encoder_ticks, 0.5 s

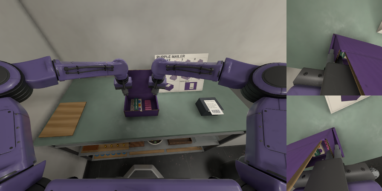R joints 120 23 60 90 -45 -84 89, 552 -78 1003, 15 -1 -99, -12 -99 -1, 6. L joints 125 25 53 93 -43 -79 84, 551 114 1000, 14 1 -99, 12 -99 1, 6. Torso joints 742. Base. Head 0 49. Camera 128 1 1456, 66 0 -75, 0 -100 0
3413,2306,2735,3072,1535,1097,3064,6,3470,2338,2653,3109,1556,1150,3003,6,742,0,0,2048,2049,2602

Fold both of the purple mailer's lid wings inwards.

3488,2337,2629,3368,1057,1305,3398,0,3559,2357,2544,3406,1039,1374,3378,0,742,0,0,2048,2049,2602
